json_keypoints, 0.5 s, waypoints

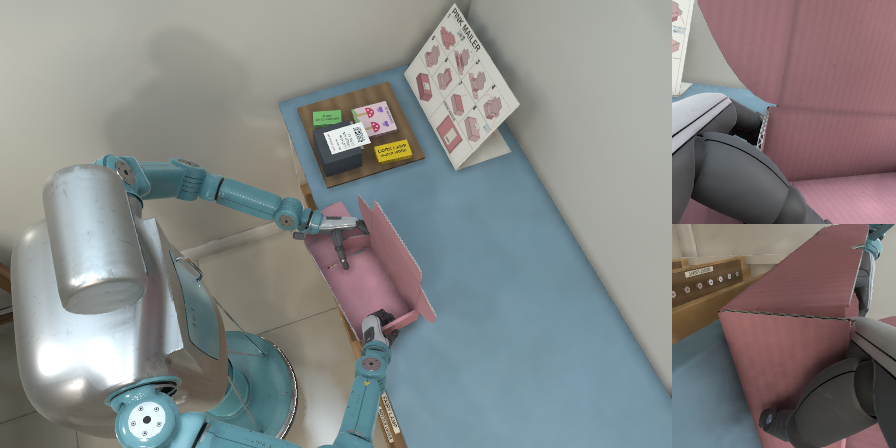R 531 -128 26, 67 7 -73, -14 99 -3, 5, tips 15 38 123, 21 58 124, 5 58 125. L 534 88 23, 29 -80 -52, -95 -16 -28, 96, tips 25 10 122, 21 -97 126, 4 -106 126. Base. Camera 329 -442 1354, 11 43 -90, 94 -33 -4
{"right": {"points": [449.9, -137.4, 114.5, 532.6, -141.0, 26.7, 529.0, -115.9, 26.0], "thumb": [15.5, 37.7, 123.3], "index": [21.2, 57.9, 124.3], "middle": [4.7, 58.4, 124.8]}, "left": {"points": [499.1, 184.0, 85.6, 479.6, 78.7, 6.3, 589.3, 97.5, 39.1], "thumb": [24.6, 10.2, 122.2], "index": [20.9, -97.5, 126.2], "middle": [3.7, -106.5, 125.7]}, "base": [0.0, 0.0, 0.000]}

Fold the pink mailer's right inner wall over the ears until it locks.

{"right": {"points": [449.4, -143.5, 102.3, 532.5, -138.1, 15.3, 529.4, -118.3, 16.0], "thumb": [16.3, 45.0, 121.0], "index": [21.0, 55.6, 123.5], "middle": [4.2, 57.5, 124.2]}, "left": {"points": [498.3, 182.6, 80.6, 481.3, 78.8, -0.3, 588.0, 96.7, 33.7], "thumb": [13.3, 7.1, 122.2], "index": [21.2, -95.3, 126.6], "middle": [3.7, -106.7, 125.7]}}
